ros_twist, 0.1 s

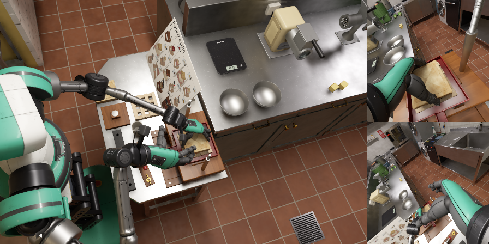R 451 -114 535, 55 62 -56, 65 -74 -18, 96, tips 15 -12 123, 21 106 124, 4 106 125, -13 107 122, -28 104 102. L 599 -6 135, -1 -30 -96, -100 1 0, 96, tips 15 13 123, 21 -107 123, 4 -108 124, -13 -108 121, -29 -104 102. Base. Camera 287 -432 1424, 20 37 -90, 95 -30 9

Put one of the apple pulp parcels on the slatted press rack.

right_twist: {linear: {x: 0.000, y: 0.000, z: 0.000}, angular: {x: 0.00, y: 0.00, z: 0.00}}
right_gripper: {position: 0.096}
right_thumb: {thumb_x: 0.000, thumb_y: 0.000, thumb_z: 0.000}
right_index: {index_x: 0.000, index_y: 0.000, index_z: 0.000}
right_middle: {middle_x: 0.000, middle_y: 0.000, middle_z: 0.000}
right_ring: {ring_x: 0.000, ring_y: 0.000, ring_z: 0.000}
right_little: {little_x: 0.000, little_y: 0.000, little_z: 0.000}
left_twist: {linear: {x: 0.003, y: 0.004, z: -0.012}, angular: {x: 0.00, y: 0.00, z: 0.00}}
left_gripper: {position: 0.090}
left_thumb: {thumb_x: 0.000, thumb_y: 0.000, thumb_z: 0.000}
left_index: {index_x: 0.000, index_y: 0.000, index_z: 0.000}
left_middle: {middle_x: 0.000, middle_y: 0.000, middle_z: 0.000}
left_ring: {ring_x: 0.000, ring_y: 0.000, ring_z: 0.000}
left_little: {little_x: 0.000, little_y: 0.000, little_z: 0.000}
cmd_vel: {linear: {x: 0.000, y: 0.000}, angular: {z: 0.00}}
